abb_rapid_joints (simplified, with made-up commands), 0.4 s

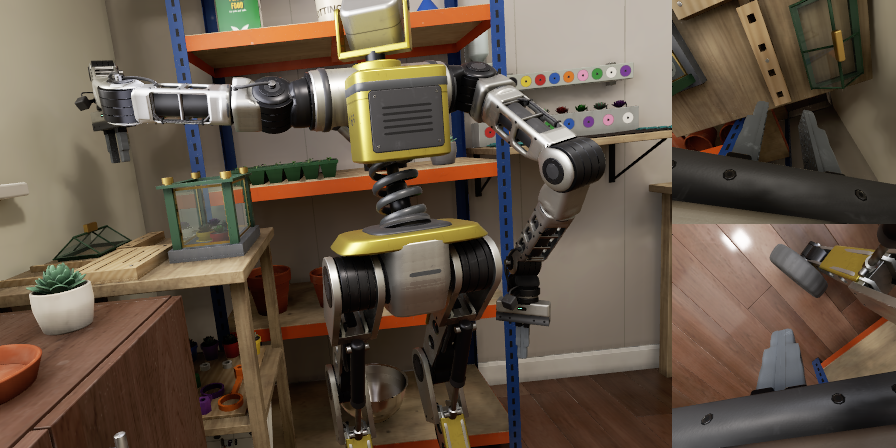R joints -58 11 4 100 -158 48 -150, -24 -270 528, -9 11 -99, 64 77 3, 0. L joints 140 83 -119 69 -92 111 -57, 346 607 1065, 0 -1 -100, 67 75 0, 32. Torso joints 379. Base. Camera -909 287 1033, 97 -17 -17, -19 -98 -10
T_ROB_R: MoveAbsJ [-57.6,10.5,4.2,99.6,-158.0,48.2,-149.9], v10, fine, tool0;
T_ROB_R: g_MoveTo 0.0;
T_ROB_L: MoveAbsJ [140.2,82.8,-118.9,69.0,-92.0,111.5,-57.4], v10, fine, tool0;
T_ROB_L: g_MoveTo 31.9;
Set_torso [379.2];
Set_base [0.0,0.0,0.0];

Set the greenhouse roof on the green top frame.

T_ROB_R: MoveAbsJ [-57.7,10.5,4.2,99.7,-158.0,48.3,-149.8], v10, fine, tool0;
T_ROB_R: g_MoveTo 0.3;
T_ROB_L: MoveAbsJ [132.9,79.9,-122.8,54.2,-90.2,101.7,-52.4], v200, fine, tool0;
